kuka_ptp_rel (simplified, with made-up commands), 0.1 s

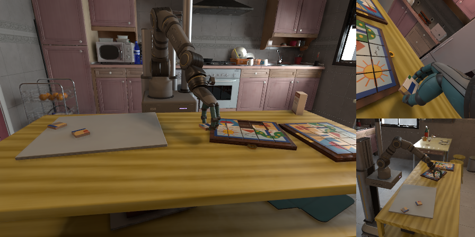R joints 3 30 18 99 -30 12 22, 585 132 882, 7 2 -100, 97 24 7, 41, tips 13 10 105, 18 62 105, 3 64 105. Torso joints 490. Base. Camera 1123 -36 1095, -93 12 -33, 12 99 2

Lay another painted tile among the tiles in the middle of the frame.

PTP_REL {A1 -10.46, A2 0.10, A3 -6.73, A4 0.22, A5 -6.45, A6 2.92, A7 14.81}
GRIP(26.0)
